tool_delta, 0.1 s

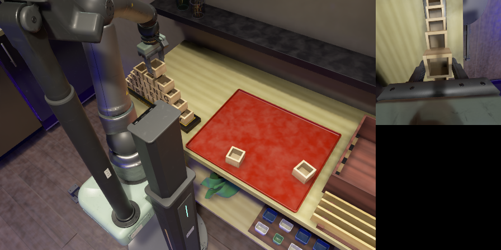R -184 765 969, 0 100 0, -69 0 -73, 56. Base. Camera 1795, -5 76 64, 100 7 0

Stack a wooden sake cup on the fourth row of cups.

R501500514500500500490 B500500500
